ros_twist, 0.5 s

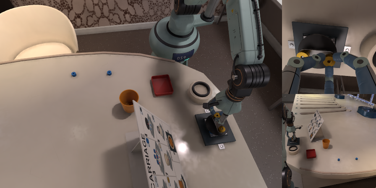R 566 -101 72, 1 0 -100, -85 53 -1, 18, tips 0 -17 146, 15 8 146, -15 9 146. Base. Camera 778 -492 723, -51 16 -84, 29 96 1

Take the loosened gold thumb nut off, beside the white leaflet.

twist: {linear: {x: 0.000, y: 0.000, z: 0.003}, angular: {x: 0.00, y: 0.00, z: 0.01}}
gripper: {position: 0.003}
thumb: {thumb_x: 0.000, thumb_y: -0.006, thumb_z: 0.002}
index: {index_x: 0.006, index_y: 0.002, index_z: 0.004}
middle: {middle_x: -0.006, middle_y: 0.002, middle_z: 0.004}
cmd_vel: {linear: {x: 0.000, y: 0.000}, angular: {z: 0.000}}
